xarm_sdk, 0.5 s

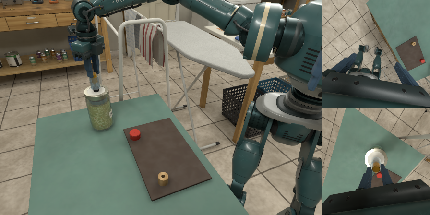R 245 -732 247, 0 -3 -100, -100 1 0, 25. L 350 -44 402, 0 0 -100, 0 -100 0, 110. Base. Camera 794 -226 598, -75 -32 -58, -40 92 1
right.set_servo_cartesian([245.2, -731.9, 247.4, -180.0, -1.5, -90.8])
right.set_gripper_position(192)
left.set_servo_cartesian([349.8, -44.2, 402.0, 180.0, 0.0, 0.0])
left.set_gripper_position(850)
base.move(0.0, 0.0, 0.0)

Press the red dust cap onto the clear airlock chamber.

right.set_servo_cartesian([246.4, -728.9, 257.5, -180.0, -1.5, -90.9])
right.set_gripper_position(230)
left.set_servo_cartesian([350.0, -44.0, 402.0, 180.0, 0.0, 0.0])
base.move(0.0, -0.1, 0.0)
